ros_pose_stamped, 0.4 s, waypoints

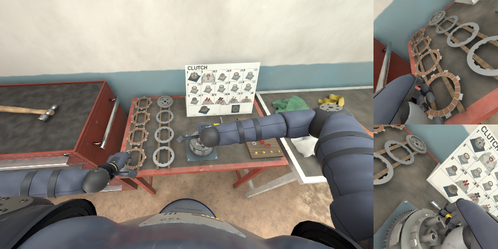R 455 -43 895, 1 -11 -99, 99 15 -1, 46, tips 15 6 124, 15 91 125, 6 44 63, -10 42 56, -22 41 51. L 306 295 842, 0 0 -100, -99 -15 0, 15, tips 17 -26 106, 17 -68 107, 6 -43 74, -10 -40 66, -22 -39 60. Base. Camera 123 7 1475, 58 5 -82, 8 -100 0
right_pose: {position: {x: 0.4553, y: -0.0426, z: 0.8947}, orientation: {x: 0.650, y: 0.758, z: -0.038, w: 0.038}}
right_gripper: {position: 0.0463}
right_thumb: {thumb_x: 0.0151, thumb_y: 0.0065, thumb_z: 0.1237}
right_index: {index_x: 0.0153, index_y: 0.0910, index_z: 0.1254}
right_middle: {middle_x: 0.0062, middle_y: 0.0445, middle_z: 0.0632}
right_ring: {ring_x: -0.0097, ring_y: 0.0420, ring_z: 0.0559}
right_little: {little_x: -0.0218, little_y: 0.0415, little_z: 0.0507}
left_pose: {position: {x: 0.3065, y: 0.2945, z: 0.8424}, orientation: {x: -0.758, y: 0.653, z: -0.001, w: 0.000}}
left_gripper: {position: 0.0150}
left_thumb: {thumb_x: 0.0174, thumb_y: -0.0258, thumb_z: 0.1060}
left_index: {index_x: 0.0173, index_y: -0.0681, index_z: 0.1073}
left_middle: {middle_x: 0.0062, middle_y: -0.0434, middle_z: 0.0743}
left_ring: {ring_x: -0.0100, ring_y: -0.0400, ring_z: 0.0661}
left_little: {little_x: -0.0217, little_y: -0.0391, little_z: 0.0597}
base: {forward: 0.0000, left: 0.0000, turn_left: 0.000}

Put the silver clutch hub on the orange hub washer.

right_pose: {position: {x: 0.4553, y: -0.0426, z: 0.8807}, orientation: {x: 0.650, y: 0.757, z: -0.040, w: 0.046}}
right_gripper: {position: 0.0313}
right_thumb: {thumb_x: 0.0161, thumb_y: 0.0344, thumb_z: 0.1188}
right_index: {index_x: 0.0173, index_y: 0.0597, index_z: 0.1226}
right_middle: {middle_x: 0.0062, middle_y: 0.0445, middle_z: 0.0631}
right_ring: {ring_x: -0.0098, ring_y: 0.0422, ring_z: 0.0557}
right_little: {little_x: -0.0215, little_y: 0.0415, little_z: 0.0506}
left_pose: {position: {x: 0.3061, y: 0.2938, z: 0.8425}, orientation: {x: -0.758, y: 0.653, z: -0.001, w: 0.001}}
left_gripper: {position: 0.0152}
left_thumb: {thumb_x: 0.0173, thumb_y: -0.0256, thumb_z: 0.1061}
left_index: {index_x: 0.0173, index_y: -0.0682, index_z: 0.1073}
left_middle: {middle_x: 0.0061, middle_y: -0.0435, middle_z: 0.0748}
left_ring: {ring_x: -0.0100, ring_y: -0.0396, ring_z: 0.0662}
left_little: {little_x: -0.0216, little_y: -0.0391, little_z: 0.0600}
base: {forward: 0.0001, left: 0.0000, turn_left: 0.000}
